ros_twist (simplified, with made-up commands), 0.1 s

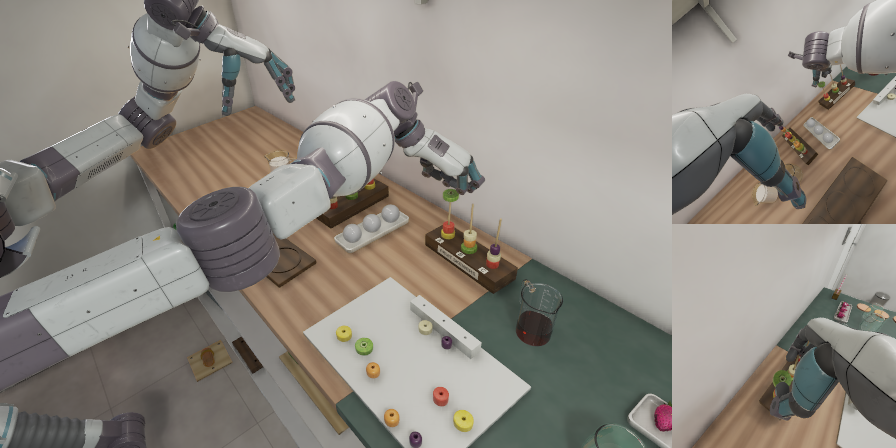R 1056 55 188, 27 28 -92, 52 -85 -11, 26, tips 24 26 133, 25 91 135, 9 54 93. L 689 274 398, 0 0 -100, -100 0 0, 119, tips 21 14 152, 30 -130 154, 6 -130 154. Base. Camera 584 -700 756, 19 78 -60, 94 -32 -11

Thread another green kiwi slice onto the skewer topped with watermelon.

right_twist: {linear: {x: 0.003, y: -0.003, z: 0.030}, angular: {x: -0.13, y: -0.29, z: -0.63}}
right_gripper: {position: 0.026}
right_thumb: {thumb_x: 0.000, thumb_y: 0.000, thumb_z: 0.000}
right_index: {index_x: 0.000, index_y: 0.000, index_z: 0.000}
right_middle: {middle_x: 0.000, middle_y: 0.000, middle_z: 0.000}
left_twist: {linear: {x: 0.000, y: 0.000, z: 0.000}, angular: {x: 0.00, y: 0.00, z: 0.00}}
left_gripper: {position: 0.119}
left_thumb: {thumb_x: 0.000, thumb_y: 0.000, thumb_z: 0.000}
left_index: {index_x: 0.000, index_y: 0.000, index_z: 0.000}
left_middle: {middle_x: 0.000, middle_y: 0.000, middle_z: 0.000}
cmd_vel: {linear: {x: 0.000, y: 0.000}, angular: {z: 0.00}}
